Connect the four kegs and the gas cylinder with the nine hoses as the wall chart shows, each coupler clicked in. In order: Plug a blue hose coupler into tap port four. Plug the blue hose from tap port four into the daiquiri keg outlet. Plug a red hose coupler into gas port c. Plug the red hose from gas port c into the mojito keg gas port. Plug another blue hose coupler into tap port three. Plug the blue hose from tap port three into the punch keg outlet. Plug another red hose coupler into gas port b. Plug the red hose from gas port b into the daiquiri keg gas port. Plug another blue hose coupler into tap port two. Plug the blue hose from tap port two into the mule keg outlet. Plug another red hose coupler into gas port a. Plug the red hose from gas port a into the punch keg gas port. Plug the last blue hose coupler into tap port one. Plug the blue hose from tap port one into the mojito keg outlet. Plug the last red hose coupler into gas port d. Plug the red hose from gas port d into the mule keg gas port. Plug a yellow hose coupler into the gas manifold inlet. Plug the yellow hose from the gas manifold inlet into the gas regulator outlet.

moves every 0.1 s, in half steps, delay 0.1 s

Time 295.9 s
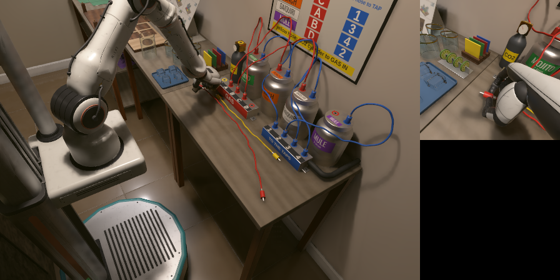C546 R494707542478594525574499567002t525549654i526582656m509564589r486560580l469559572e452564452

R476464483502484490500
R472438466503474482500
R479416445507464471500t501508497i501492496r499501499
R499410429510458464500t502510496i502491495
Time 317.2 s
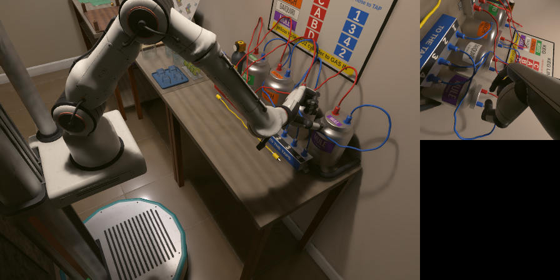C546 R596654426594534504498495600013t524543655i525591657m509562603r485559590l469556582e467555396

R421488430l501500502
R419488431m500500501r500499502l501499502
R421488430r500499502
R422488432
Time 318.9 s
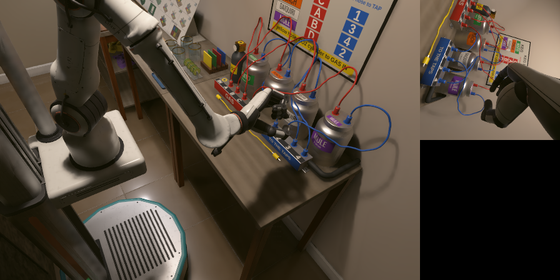C546 R564640413594534498511478597013t524542654i524591657m509562605r486557594l470556585e438540395

R454512586536516512500
R458518582533514512500
R469512579530512509500
R483498578529512507500
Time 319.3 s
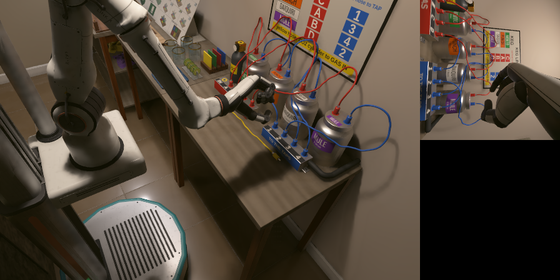C546 R555643432590544496525456586013t524542654i524591657m509562605r486557594l470556585e435539401

R490492574528512506500
R486494578528512506500
R479504579528512509500
R472512574524510511500
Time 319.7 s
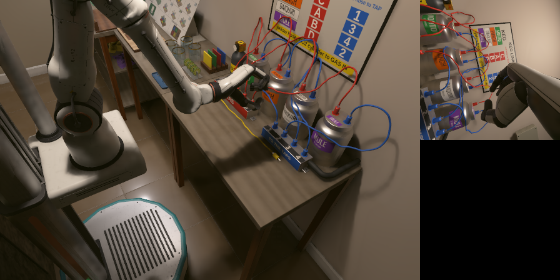C546 R552643449587550497537441572013t524542654i524591657m509562605r486557594l470556585e435539408

R464522573524510514500
R456532566523512515500
R449544561518514516500
R443552554517514517500
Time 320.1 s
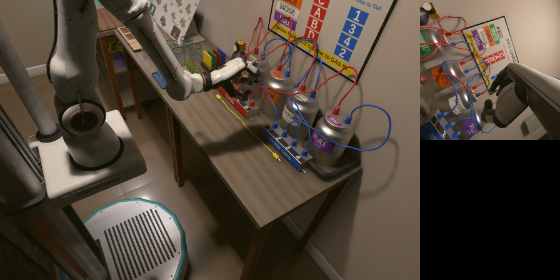C546 R544649464580559499550434556013t524542654i524591657m509562605r486557594l470556585e436540416

R441554548515514519500
R444552545514516517500
R452542549515518516500
R459532554517520515500
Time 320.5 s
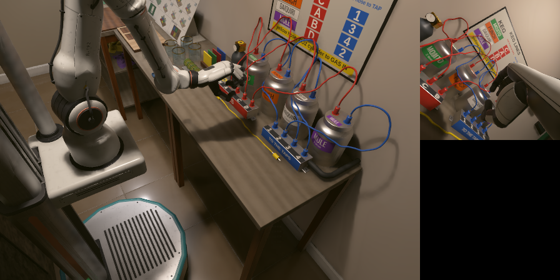C546 R531661475572569497564435542013t524542654i524591657m509562605r486557594l470556585e436543427

R464524560518522513500
R466522560520522512500
R466524563523524512500
R465524562523526512500
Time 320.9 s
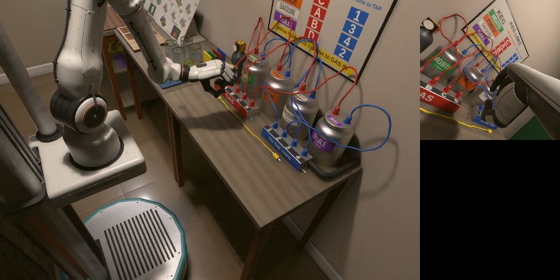C546 R523667488565576497575437520013t524542654i524591657m509562605r486557594l470556585e433548439

R465524564526530513500
R465524564526532513500
R466528566527532514500
R466532566529534517500
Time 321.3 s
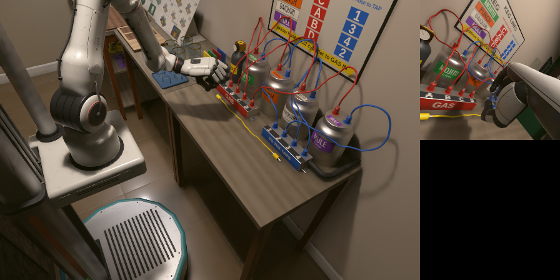C546 R515673503557582499582443490013t524542654i524591657m509562605r486557594l470556585e431554451

R468536569531536519500
R474540570532538521500
R484548569533542522500
R491558569533544522500
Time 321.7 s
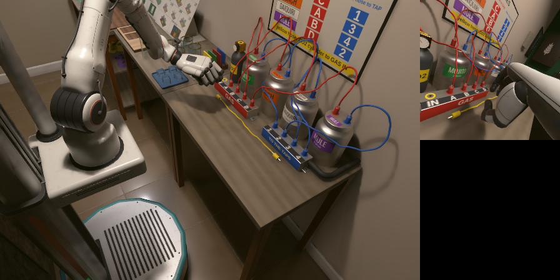C546 R508683519546589505580461454013t524542654i524591657m509562605r486557594l470556585e431565463

R501568566533546522500
R514576558533546525500
R525574547530542522500
R532564531525536518500
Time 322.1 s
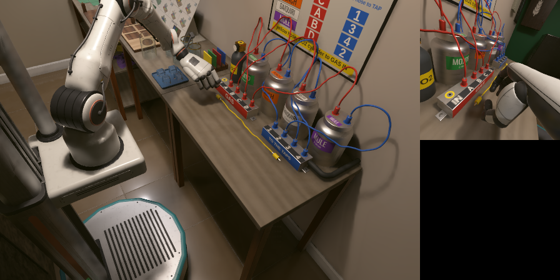C546 R509699533534593513561488422013t524542654i524591657m509562605r486557594l470556585e438582473

R525542516517522512500
R513516503509508505500
hold
hold
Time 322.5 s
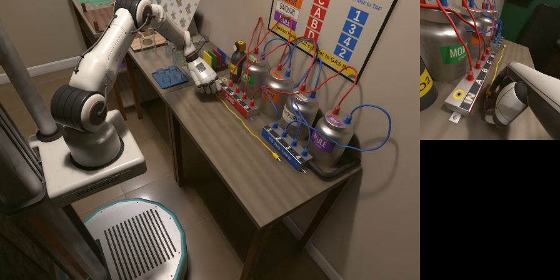C546 R512707537530594517550500413013t524542654i524591657m509562605r486557594l470556585e441587475

hold
hold
R502498496
R503498495
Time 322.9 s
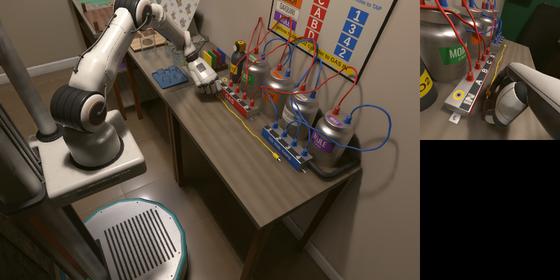C546 R512707537530594518550500414013t524542654i524591657m509562605r486557594l470556585e442587475

hold
hold
hold
R515508506499496498500
R527518514497494500500
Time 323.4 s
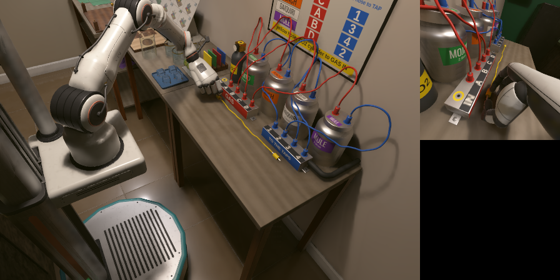C546 R513707537530594518551500414013t524542654i524591657m509562605r486557594l470556585e442588475

R527524514
R518524509502498499500
R507520502
R497512497502496499500
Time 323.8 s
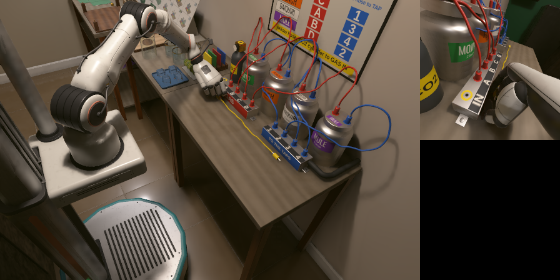C546 R518712540529594517553499415013t524542654i524591657m509562605r486557594l470556585e445595477

R492506493502484499500
R488502489500470500500i500500499
R486496486500464500500
R485496484501464502500
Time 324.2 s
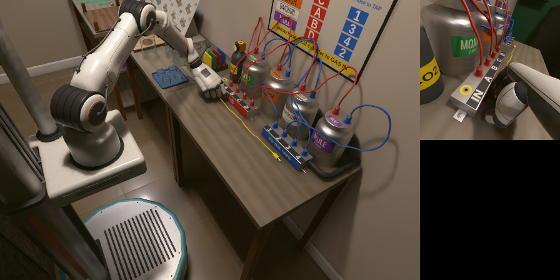C546 R517714539527594521565499424013t524542654i524591656m509562605r486557594l470556585e443588474

R485496484501464502500
R486496483500462500500
R487496484502462499500
R487496484502464499500
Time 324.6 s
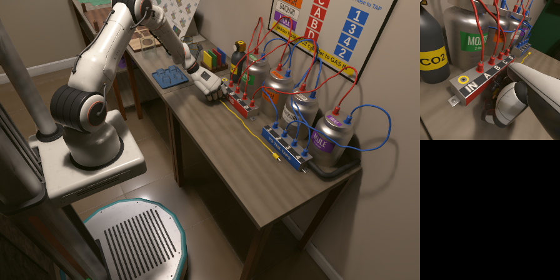C546 R513714537519594528584499446013t524542654i524591656m509562605r486557594l470556585e443578469

R489498483500466500500
R489498483500464500500
R490496485501464502500
R492496483501464502500
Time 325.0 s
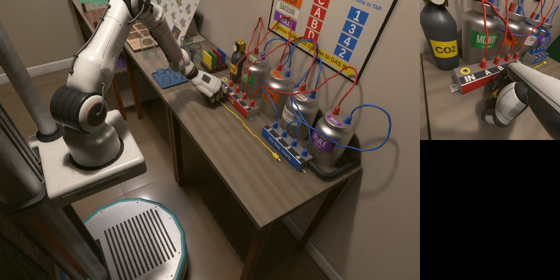C546 R510714534511594532596499470013t524542654i524591656m509562605r486557594l470556585e444572464

R491498482502464499500
R492498483503464500500
R493496485501464502500
R496496483501464502500
